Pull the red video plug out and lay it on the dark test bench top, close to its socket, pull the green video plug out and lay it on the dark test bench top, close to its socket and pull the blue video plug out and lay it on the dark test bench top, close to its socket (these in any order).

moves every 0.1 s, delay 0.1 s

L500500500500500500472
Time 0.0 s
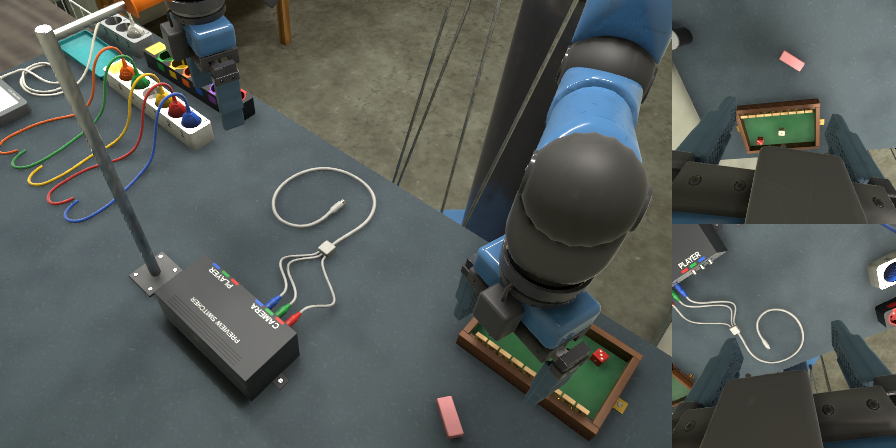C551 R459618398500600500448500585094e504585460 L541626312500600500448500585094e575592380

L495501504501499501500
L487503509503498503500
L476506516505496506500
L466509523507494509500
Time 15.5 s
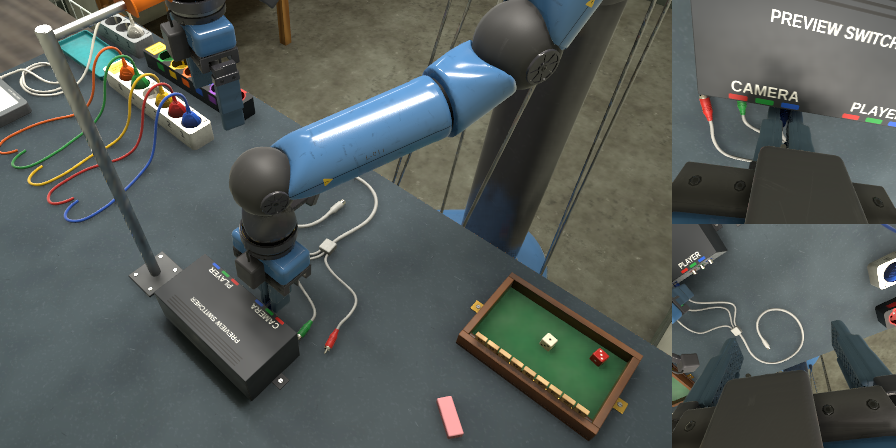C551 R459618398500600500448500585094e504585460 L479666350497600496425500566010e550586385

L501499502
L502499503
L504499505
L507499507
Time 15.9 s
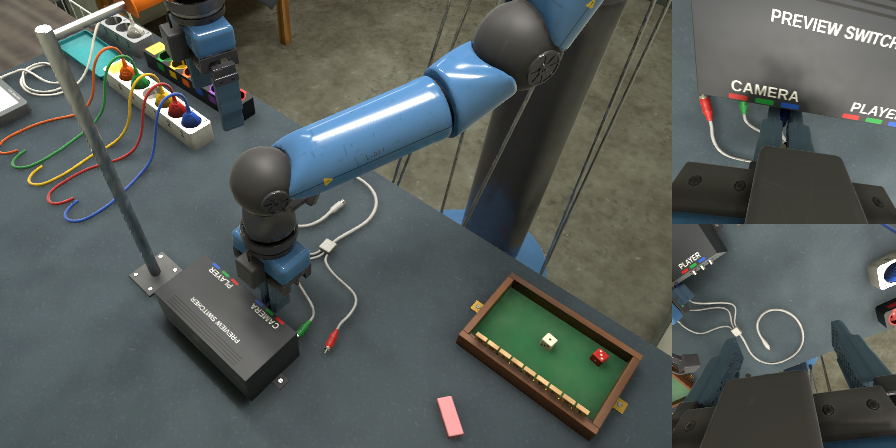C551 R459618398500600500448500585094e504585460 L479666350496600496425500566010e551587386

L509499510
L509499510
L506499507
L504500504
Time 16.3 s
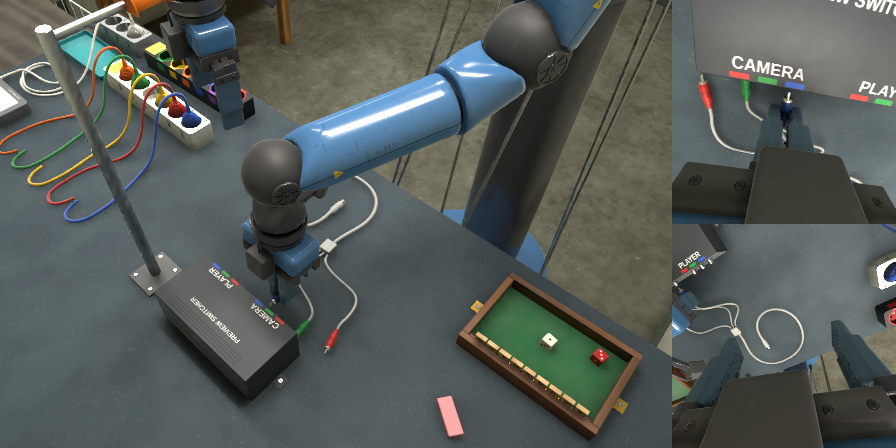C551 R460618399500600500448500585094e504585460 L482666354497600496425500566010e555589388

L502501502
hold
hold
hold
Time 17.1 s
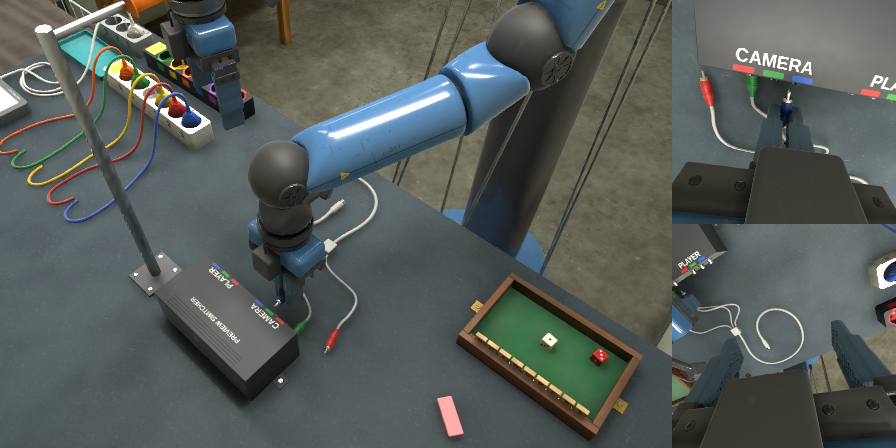C551 R459618399500600500448500585094e504585460 L484669353497600496425500566010e555589388

L503513496
L502511497
L501507498
L500504500500500501510
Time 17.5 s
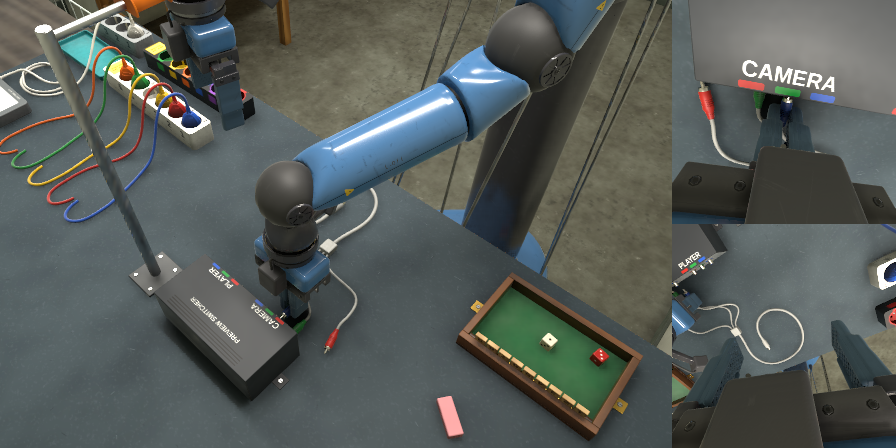C551 R459618398500600500448500585094e504585460 L485674352497600497425500566010e554588387

hold
hold
hold
hold
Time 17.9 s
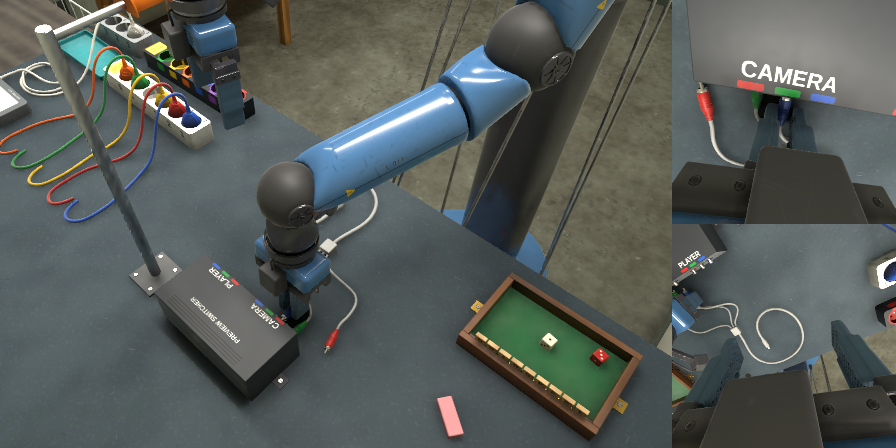C551 R459618399500600500448500585094e504585460 L484674352496600497425500566019e554588387

hold
hold
hold
L501495499499500501500
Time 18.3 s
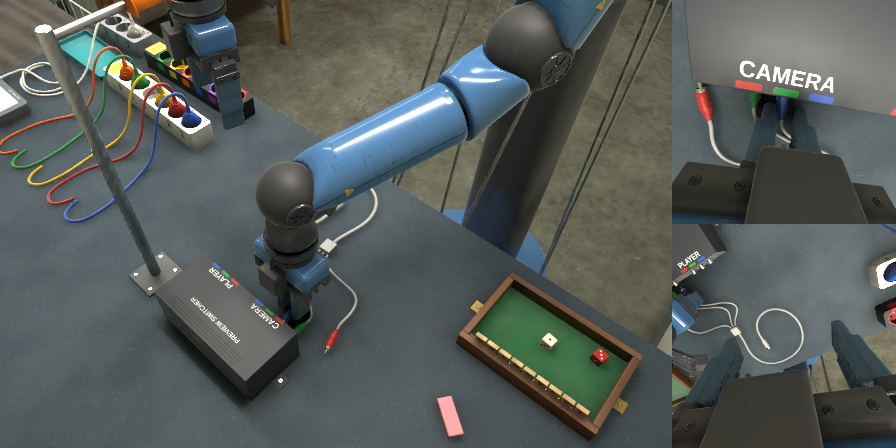C551 R459618399500600500448500585094e504585460 L484674352496600496425500566019e554588387

L502487499497500502500
L503476500496501503500
L505468502496501504540
L508466503495500505540
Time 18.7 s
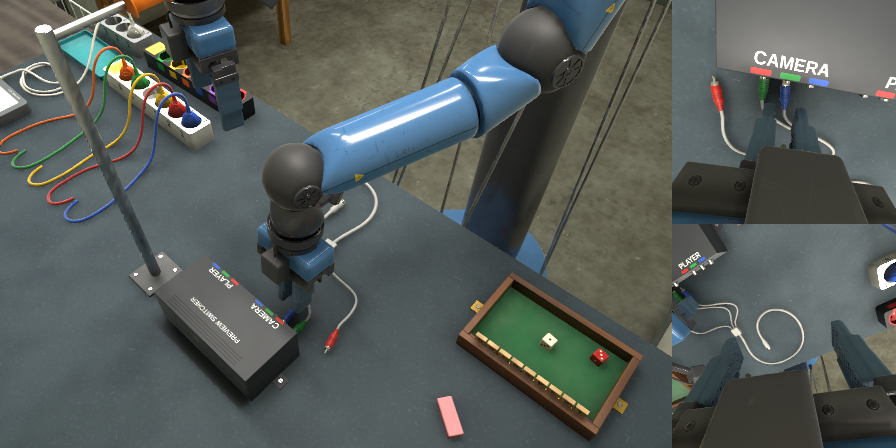C551 R459618398500600500448500585094e504585460 L486664352492599491426500567020e562591391

L512466503494499505540
L516470503495500504540
L517475503496500504540
L515483503497500503540
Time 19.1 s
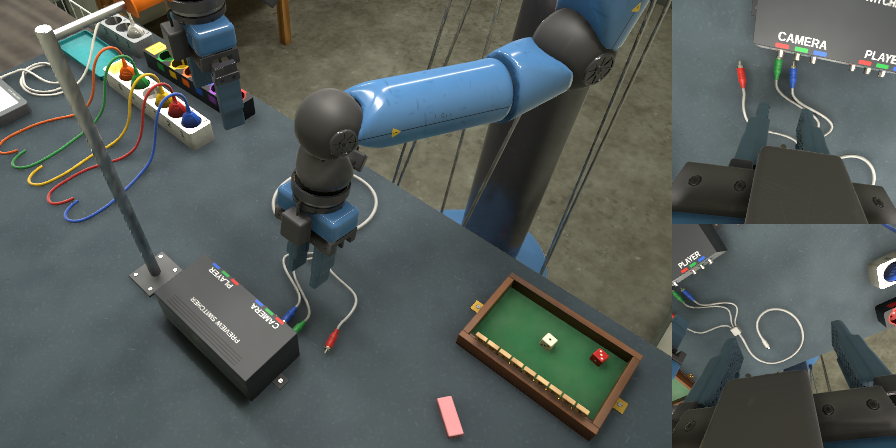C551 R459618398500600500448500585094e504585460 L492651353485597484425500566045e574594397

L511490502498500501540
L506495501499500500535
hold
hold
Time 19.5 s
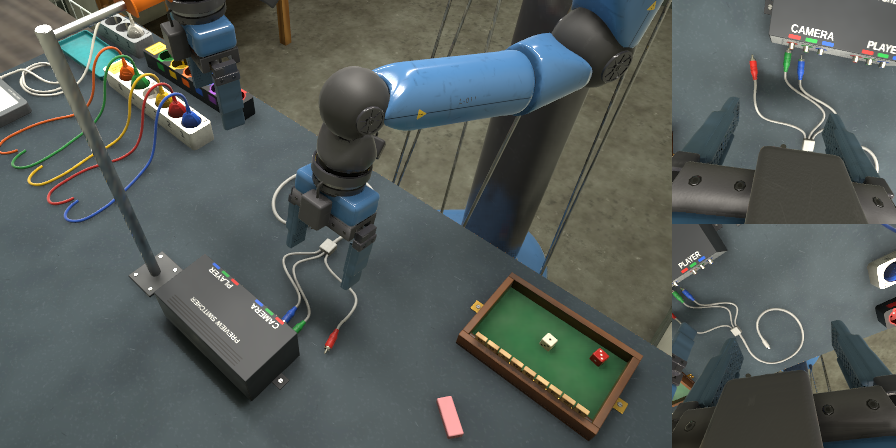C551 R459618398500600500448500585094e504585460 L495648354484597482425500566094e577595398

hold
hold
hold
hold
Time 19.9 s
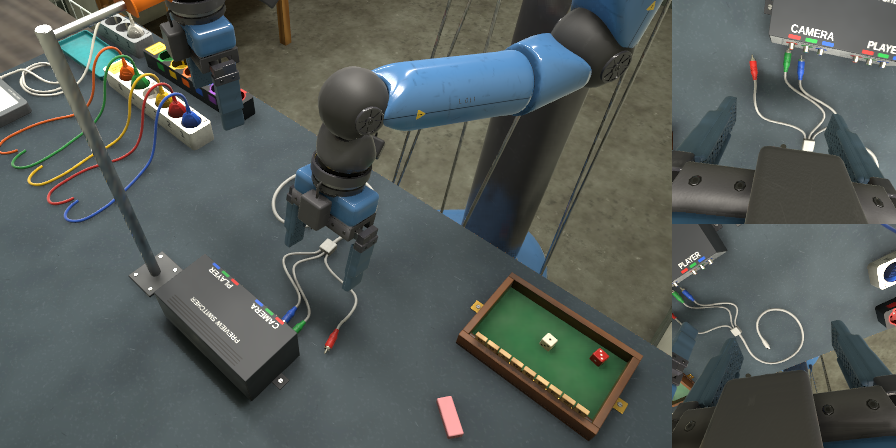C551 R459618398500600500448500585094e504585460 L495648354484597482425500566094e577595398

hold
hold
hold
hold
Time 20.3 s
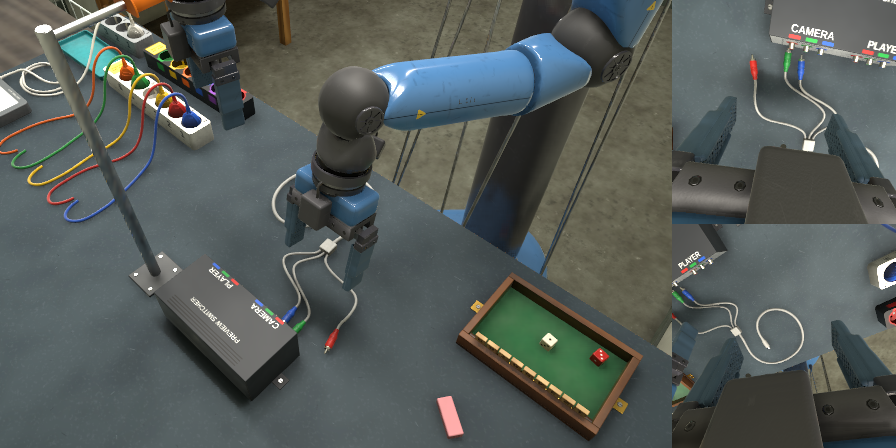C551 R459618398500600500448500585094e504585460 L495648354484597482425500566094e577595398

done
